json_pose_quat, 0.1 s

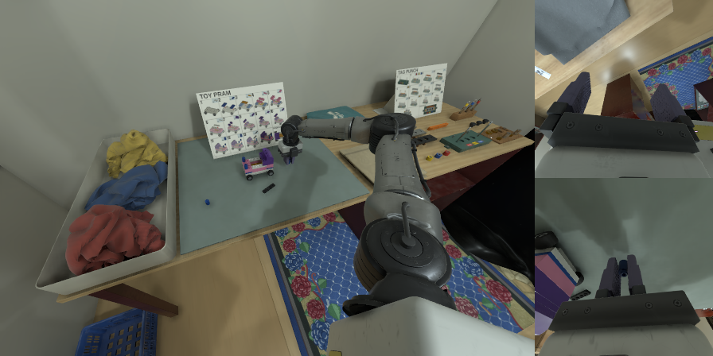R 325 -693 48, 0 0 -100, -75 -66 0, 14. L 366 446 307, 0 0 -100, 0 -100 0, 94. Head -69 47. Camera 189 -74 598, 25 -63 -73, -93 -36 0
{"right": {"position": [0.325, -0.693, 0.048], "rotation": [0.002, 0.910, -0.414, 0.000], "gripper": 0.014}, "left": {"position": [0.366, 0.446, 0.307], "rotation": [0.000, -1.000, 0.000, 0.000], "gripper": 0.094}, "head": [-1.198, 0.821]}

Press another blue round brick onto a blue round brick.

{"right": {"position": [0.335, -0.684, 0.096], "rotation": [0.002, 0.902, -0.431, 0.001], "gripper": 0.007}}
